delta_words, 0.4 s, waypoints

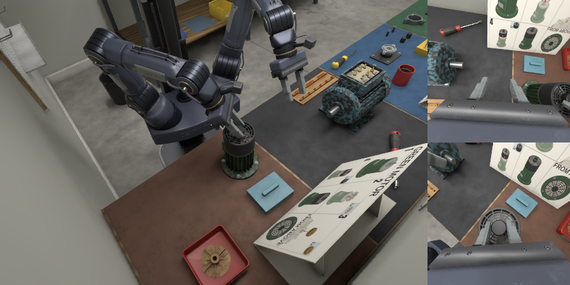R 26 603 528, 51 85 -9, -16 0 -99, 33. L 211 573 635, 26 85 -46, -80 -7 -60, 50. Base. Camera 795, -7 78 62, 100 9 0

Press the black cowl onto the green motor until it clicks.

R right 0 tipaway 0 open 19 L right 0 B500500500
